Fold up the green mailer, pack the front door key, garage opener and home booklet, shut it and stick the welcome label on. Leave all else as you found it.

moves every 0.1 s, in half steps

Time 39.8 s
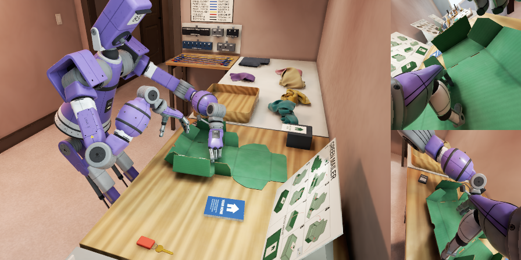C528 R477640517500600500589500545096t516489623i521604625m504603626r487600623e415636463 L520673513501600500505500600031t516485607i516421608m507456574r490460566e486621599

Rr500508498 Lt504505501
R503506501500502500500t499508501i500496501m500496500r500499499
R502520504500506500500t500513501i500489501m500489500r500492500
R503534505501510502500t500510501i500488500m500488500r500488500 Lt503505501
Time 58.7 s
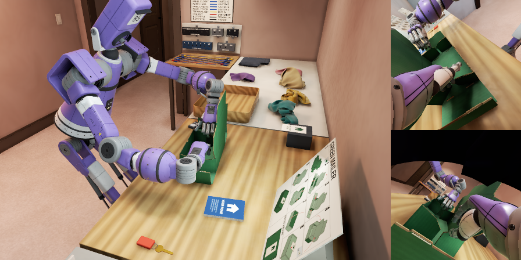C528 R507652485526574562519433572017t515531625i521563626m504563625r487563622e428631466 L518658553507597522525477594000t564404580i523420605m505416611r487421606e487610628

R473462471461492521500e483470455
R464456451449492524500
R461472436448496522500
R463492427451498519500
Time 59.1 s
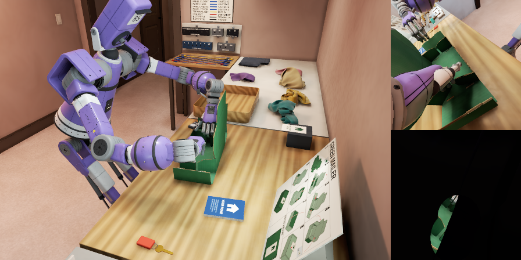C528 R499646475511593536523463590020t515529625i521564626m504565625r487565622e424624456 L518658553507597522525477594000t564404580i523420605m505416611r487421606e487610628

R471512430460498514500
R483530455475498507500
R496540486488500503500
R503546507 Lr499501501
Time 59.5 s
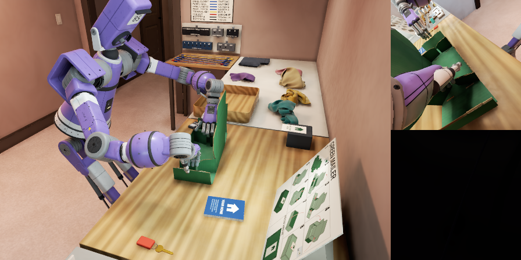C528 R494651464505599516524483595020t515529625i521564626m504565625r487565622e422621452 L517658553507597522525477594000t564404580i523420605m505416611r487422606e487610628

R506546513t500504500i500497500m500498500r500498500
R504534509t500507500i500494500m500495500r500494500
R503516505i500494500m500495500
Rt500507500i500493500m500494500r500494500
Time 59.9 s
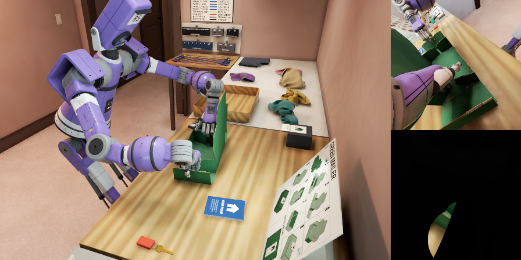C528 R495657466504599516525483595010t515535625i521559626m504561626r487560622e422624454 L517658553507597522525477594000t564404580i523420605m505416611r487422606e487610628

Rt500506500i500493500m500494500r500494500 Li501497502
Rt500506500i500493500m500494500r500494500
Rt500505499m500494499r500494500
R504492509495500503500m500499499r500494499 Lr499502501
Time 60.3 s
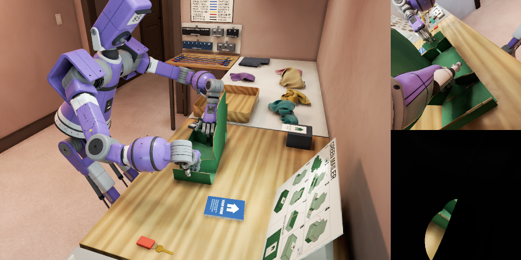C528 R495657466505599516525483595001t515538626i521554627m504554626r487554622e422624454 L517658553507597522525477594000t564404580i523419605m505416611r487422606e487610628

R508480523485500505500t501512496i500493497m500499499r500494499
R510472531477500507500t501519493i499490496m500498498r501497499 Li501498502
R509474529476500505500t502522491i499489495m500496498r501496498 Lr499500501
R510476526478500506500i499490496 Li501499502
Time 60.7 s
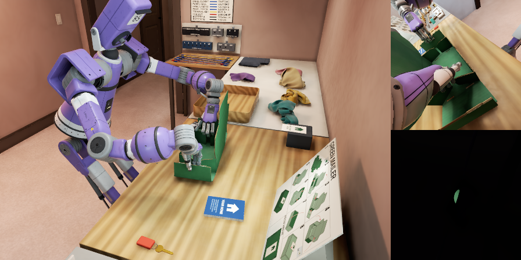C528 R496653471501600502525497597000t515539625i521552626m504553624r487552623e423622454 L518658553508597522525477594000t564404580i524419605m505416611r487424605e487610628

R511478528481500507500t502520492
R510476531480500505500 Lr499498502
R511476532480500505500 Li500500501r500498502
R509482524486502504500 Li499500500r500497502
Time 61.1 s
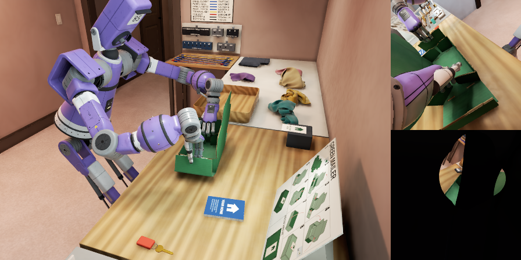C528 R497648476497599488524513596000t515540625i522553626m504553625r487553623e428620455 L518657553508597521524477594000t564404580i524419606m505416611r486424605e486610628

hold
R503500501498500501500
Lr500500501
hold
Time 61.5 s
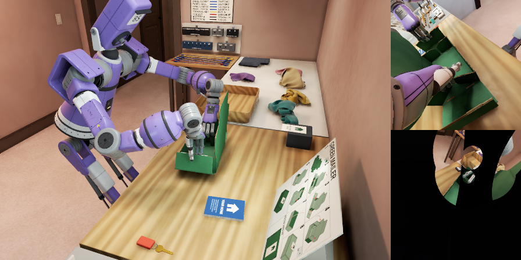C528 R498647477496599484524516596000t515540625i522553626m504553625r487553623e429619456 L518658553508597522525477594000t564404580i523419605m505416611r487420606e486610628

R503498505t502517494m501497499 Lr499501501
R506488522504502498500t501516494i499491496m501498499 Li501500500
R509478538t501515495i499492497 Lr499502501
R511476548t501514495m500498499 Lr499502501
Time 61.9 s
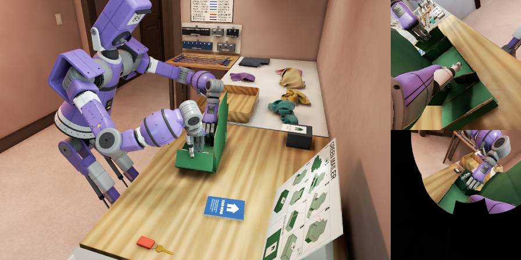C528 R498645481497599486525514596000t515540625i522553626m504554625r487553623e430619457 L517658553507597522525477594000t564404580i522419604m505416611r487420606e487610628

R512482549
R514486549t501513495i499492497 Li502500501r498503501
R513492542t501509497i499495498m500499499r501496498
R509498524t500503500i500499500m500499500r500499500 Lr498503500
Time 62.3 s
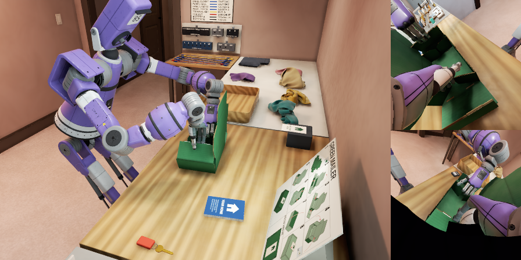C528 R501641491497599486525515596000t515538625i522553626m504554625r487554623e435619461 L517658553507597522525477594000t564404580i523419604m505416611r487421606e487610628

Rt500501500i500501500m500501500r500501500 Li501501502
R503502501t500499500i500501500m500502500r500501500
Ri500501499r500502499
Rt500499499i500502500m500503500r500502499
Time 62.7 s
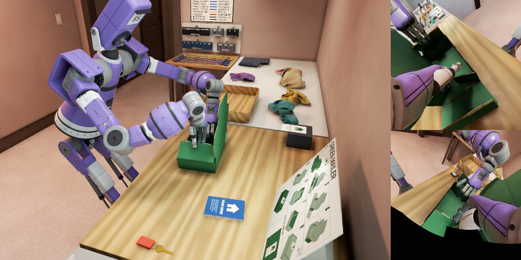C528 R501641492497599486525514596005t515535626i522555626m504556625r487556623e435619461 L517658553507597522525477594000t564404580i523420605m505416611r487422606e487610628

Rt500495499i500508499m500507500r500508500
Rt500493498i500509499m500508500r501510499
Rt500493498i499507499m500505500r501507499
Rt500497499i499503500r501502499
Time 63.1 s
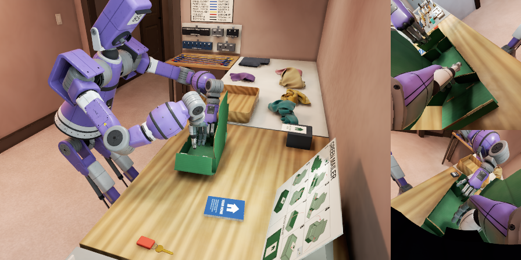C528 R501641492497599486525514596019t515530624i522563625m504563625r487565622e435619461 L517658553507597522525477594000t564404580i523420605m505416611r487422606e487610628

R499502494503500501500t500500501
R494506474510500498500
R489512454516500497500 Li502501501
R488516446520500495500t500501500
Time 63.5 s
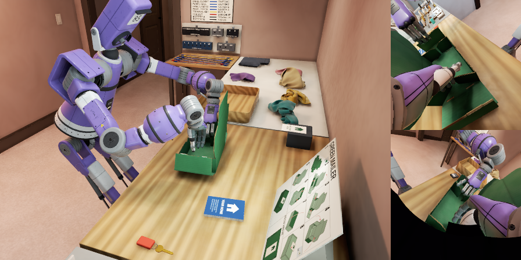C528 R500642487498600492525508596019t515529625i521564625m504563625r488564622e431620459 L517658553507597522525477594000t564404580i523420605m505416611r487422606e487610628

R490518451522500494500 Li502501500
R491518458522500494500 Lr498503501
R494506463520500495500t500502499r500499500
R498466477521500492500t500506499i500497500m500499500 Li501500501
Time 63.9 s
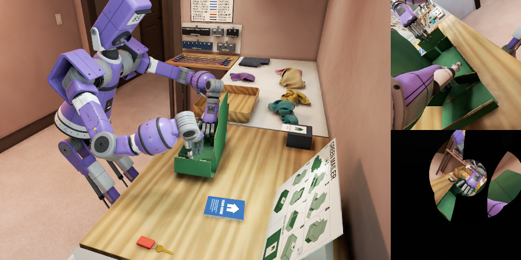C528 R497645479502600508525492596018t515531624i521564625m504563625r488564622e426622456 L517658553507597522525477594000t564404580i524420604m505416611r487422606e487610628

R501440473522504490500t501510497i500495498m500498499
R500458438522512485500
R499504408521518483500t500496501i500501500m500500501 Lr499502500
R501550413514518487500m500501501 Li501500501
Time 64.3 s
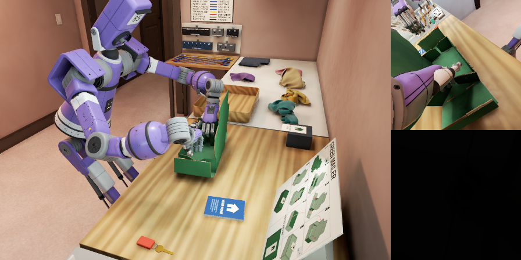C528 R497638467514596523530474592007t516539622i521559624m504562624r488563622e422621452 L517658553508597522525477594000t564404580i523420605m505416611r486422606e487610628

R507580444505516491500
R511602473498514496500
R511600486496512500500 Li501499502r499501501
R506562495496508502500
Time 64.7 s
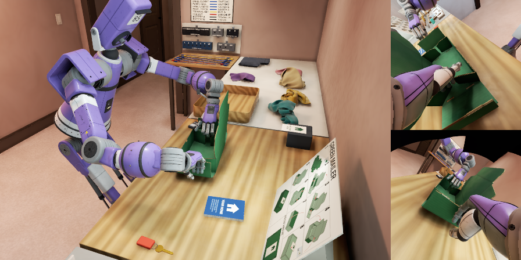C528 R499656459519595523538471588016t515532624i521562625m504563625r488563622e418626454 L517658553507597522525477594000t564404580i523420605m505416611r487423605e487610628

R504520498
Lr499501501
R503500501498500501500 Li500500501
R502510504 Lr499501501
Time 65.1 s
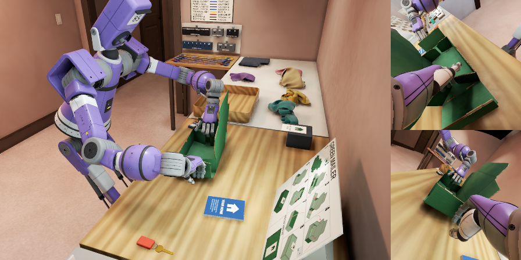C528 R499659459520596521540472587016t515532624i521562625m504563625r488563622e418627454 L517658553507597522525477594000t564404580i523419605m505416611r487422606e487610628

R500540509
R499560516500502500500
R504546522
R508512527504500498500 Lr499500501
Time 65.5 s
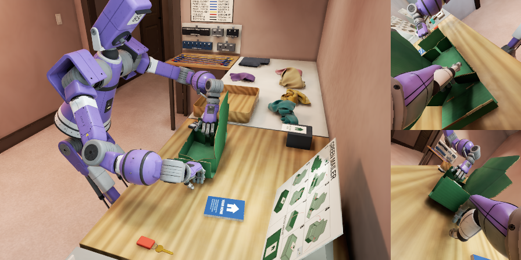C528 R499667462520596521540472587016t515532624i521562625m504563625r488563622e417630457 L517658553507597522525477594000t564404580i523419605m505416611r487422606e487610628

R510486531516498492500 Li501500501
R511472532530496488500
R511468537537494485500
R512468539539494484500m500504502 Lr500500501
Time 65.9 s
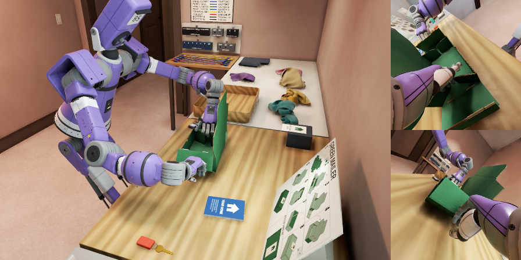C528 R501662469526589538536454581015t515532624i521562625m504561625r488563622e418632459 L517658553507597522525477594000t564404580i523420605m505416611r486422606e487610628

R512472539541492483500m500503501
R513474538539490484500m500503501 Lr500501501
R514470533532490487500 Li501500500
R513466532523490492500
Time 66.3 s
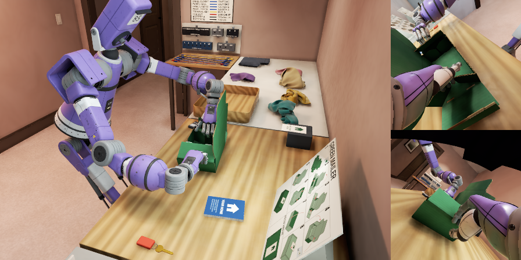C528 R504655477532572562525431568016t515531624i521560624m504563626r488563622e422633464 L518658553507597523525476594000t564404580i523419605m505416611r487421606e487610628

R514472535512490497500i501502501
R516484539501490502500i501503502m500499500
R515498542489490505500i501503501
R512508534485492505500i500502501 Li501501501
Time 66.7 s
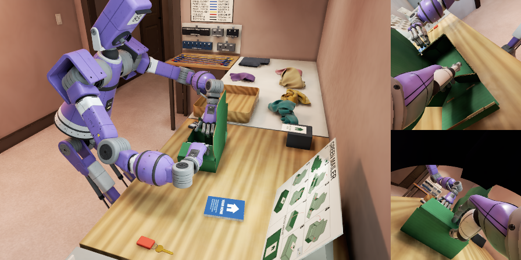C528 R506651484528571565520429568017t515531624i521563626m504563626r488563622e426633466 L518658553507597523525476594000t564404580i523419605m505416611r487422606e487610628

R507508519488496503500 Lr499501500
hold
Ri500499499m500499499
R503502501
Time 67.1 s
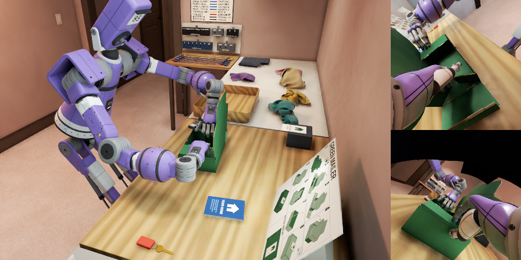C528 R506652487526574562519433572018t515531624i521564626m504563626r488563622e427633467 L518658553507597523525476594000t564404580i523420605m505416611r487422606e487610628

Rm500498499
Rt500501500i499499500 Lr498501501
R504504505494498501500e497496493 Li500501501
R507508514470496507500e499490487
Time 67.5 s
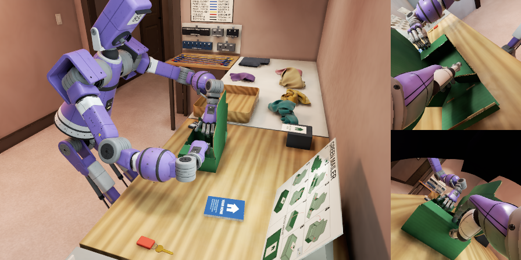C528 R507652487525575561519434573018t515531625i521563626m504563625r488563622e427632466 L517658553507597523525476594000t564404580i523420605m505416611r487422606e487610627

R510514522451494512500i500499500
R508520523441496515500
R506530517441498515500 Li501500500
R504540514444500513500i500498499 Lr500501501
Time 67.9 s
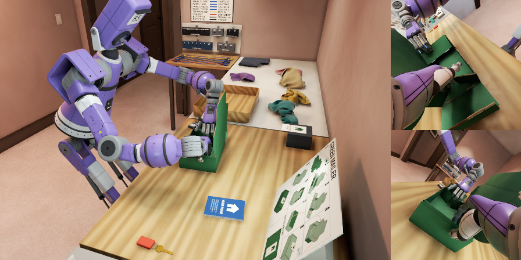C528 R508655490516594528521468593020t515530625i521564626m504565625r488563622e428629464 L517658553507597523525476594000t564404580i523420605m505416611r486422606e487610627

R502554510453500513500t500503499m500496500
R502568504464502513500t500504499m500497500
R498576496475500512500t501513497i500492498m500497500r500496500
R507504497501500502500 L507504497500500500500
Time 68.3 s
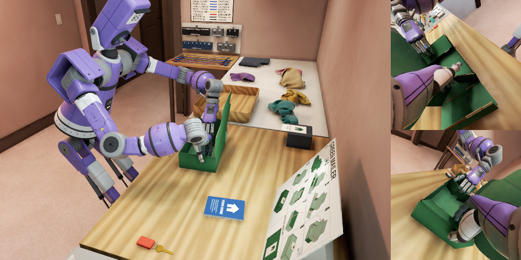C528 R509656492514599506522491597028t515524625i520568626m504565622r488562622e430627464 L517658554507597523524476594000t564404580i522419605m505416611r487422606e487610627

R506504495503500501500m500499503 Li502501501r499500500
Rt500514497 L505504497503500501500
Rt500513497
hold
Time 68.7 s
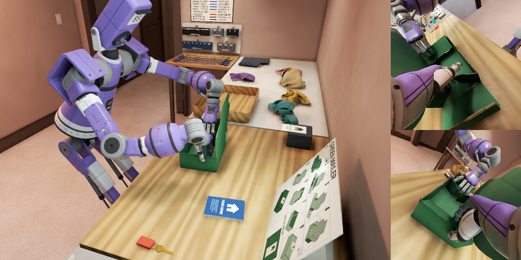C528 R510656492514599508522489597026t515526625i521567626m503566625r488559622e430627464 L518658553507597522524477594000t564404580i524419605m505416611r486422606e486610628

Li500501500
R498508496507500501500 L501506502r501500499
R496502491524500500500 L501508502
R495496485537498498500
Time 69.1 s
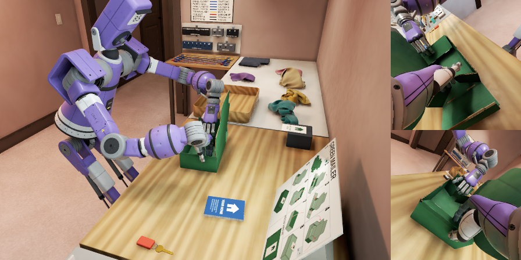C528 R509656491514598515522482596025t515527625i521566626m503566625r488560622e430628464 L518658553507597522524477594000t564404580i524420605m505416611r487422605e487610628

R494492483544498495500r500499499 L500510500r500499500
R497490488538498496500t501509498r500498499
R499494498525498497500r500499500 L499510503i499499500r500499501
R503496505 Lr500499501
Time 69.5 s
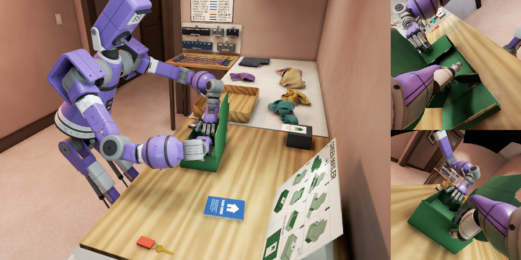C528 R509654490517590540520457588018t515531624i521563625m504564625r488559621e429629465 L518658553507597522524477594000t564404580i523420605m505416611r487422605e486610628

R502500504504500498500t501507498
hold
hold
hold
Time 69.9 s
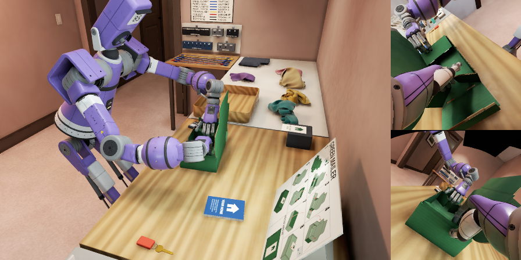C528 R509653490518589542519455587017t515532624i521563625m504564625r488559622e429629465 L518659553507597522524477594000t564404580i523420605m505416611r487422605e486610628

R501504502496500502500
R502506504488500503500
R501510506484500503500i500495499 Lr499500501
R501514506482502504500 Li501499501
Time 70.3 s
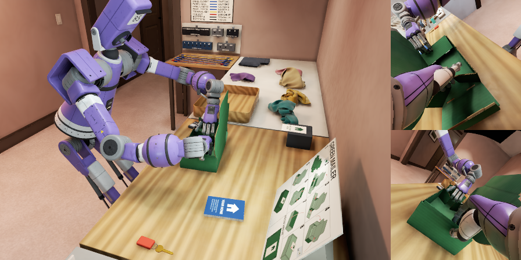C528 R509654491516592535520463591015t515533624i521562625m504564625r488559622e429629465 L518659553507597522524477594000t564404580i523420605m505416611r487421606e486610628

R500516504482502504500
R500518504485500505500
R501520506486500504500r500498499 Lr500500501
R501520506485500505500
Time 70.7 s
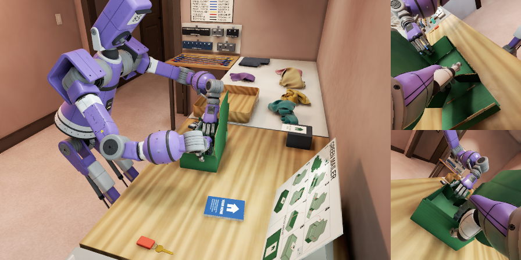C528 R509656491514596524522473594014t515534623i521560624m504564625r488558621e429629465 L518659553507597521524477594000t564404580i523419605m505416611r487421606e486610628

R501520506486500504500t501506499m500499499 Li500501500
R500520504486500504500t502508498i500496499
R500522504486500504500t502509498
R502524504489500505500t502510498i500495499m500499500
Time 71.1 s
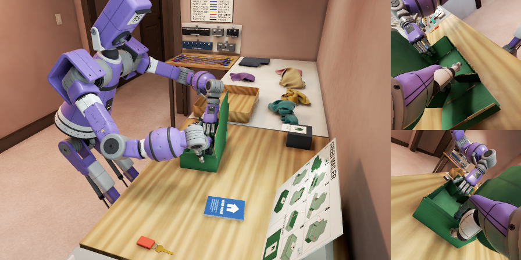C528 R509658491513598514522483596014t515533624i521561625m504563624r488558621e430628465 L518659553508597521524477594000t564404580i523419605m505416611r487421606e486610628

R502528504489500505500
R500528504489500505500
R502502499500500500500t501508498i500496499r500499500 L502502499500500500500i501501500
Rt501507498m500501500 Lr500501500
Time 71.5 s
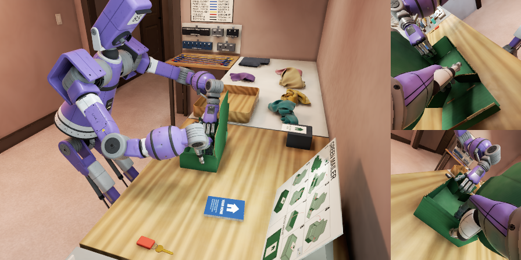C528 R509659491512599512522486597015t516532624i521562625m504563624r487560622e430628465 L518658553508598521524478595000t564404580i523420605m505416611r487421607e486611628

Rr500498499
hold
Li500500499r500500499
hold
Rt500506499i499496499
R500504500498500501500t500505499
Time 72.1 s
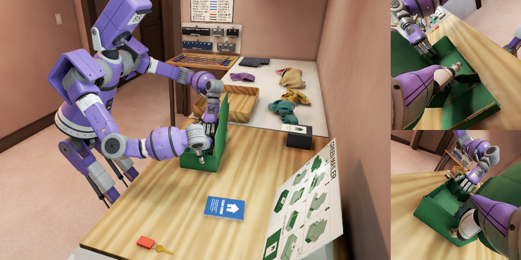C528 R509659491512599512522486597016t516532624i521562625m504563624r487560621e430628465 L518659553508597521524478594000t564404580i523420604m505416611r487422605e486611628

R500510500496500502500
R500514500495500503500t500504499i500497499m500501501 Li500500501
R498518501495500503500r501499500
R498522501495500503500
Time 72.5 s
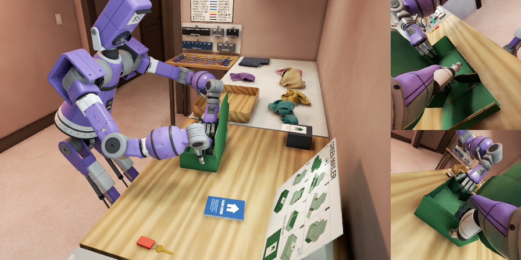C528 R509660492511599509522489597017t515531625i521563625m504564625r488560621e431628465 L518659553508597521524478594000t564404580i523420605m505416611r487422605e486611628

R498524501493500503500
R500524500493500503500r500498499 Li499500500
R500524500493500503500t501505499 Lr499499501
R499524498493500503500t501506499i500495499 Li500499500
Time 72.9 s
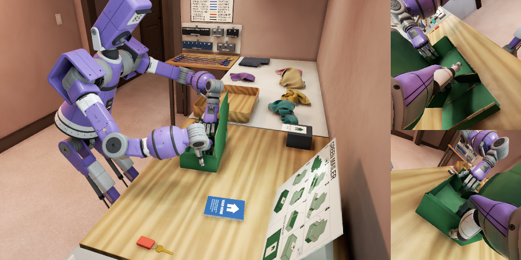C528 R509663492510599505522493597019t515531625i521564625m504564625r488561621e431628466 L518659553508597521524478594000t564404580i522420605m505416611r487422606e486611628

R499524498492500502500t501508498i500494499m500499500r500498500
R498522496t502518494i500488496m501496498r500497499
R497518495497498504500t503530488i499481493m501492497r501495498 L502500499
R499516494499496503500t504535483i499478491m501491496r501494498 L501470497i500500501
